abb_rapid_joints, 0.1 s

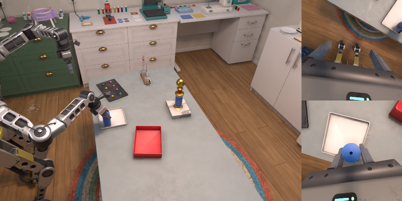R joints 60 49 -60 90 -118 72 -159, 569 -266 883, 42 11 -90, 26 -97 0, 44. L joints 109 17 -90 80 -73 98 -115, 464 41 1073, 0 0 -100, 0 -100 0, 110. Torso joints 388. Base. Camera 346 -1233 1787, 36 68 -64, 88 -47 0
T_ROB_R: MoveAbsJ [60.1,49.2,-59.9,89.9,-118.0,72.1,-159.4], vmax, fine, tool0;
T_ROB_R: g_MoveTo 44.2;
T_ROB_L: MoveAbsJ [108.6,16.9,-89.9,80.4,-73.2,98.3,-115.2], vmax, fine, tool0;
T_ROB_L: g_MoveTo 110.0;
Set_torso [388.0];
Set_base [0.0,0.0,0.0];

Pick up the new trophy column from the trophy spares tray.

T_ROB_R: MoveAbsJ [60.8,49.3,-59.7,90.2,-117.6,73.0,-159.3], vmax, fine, tool0;
T_ROB_R: g_MoveTo 34.2;
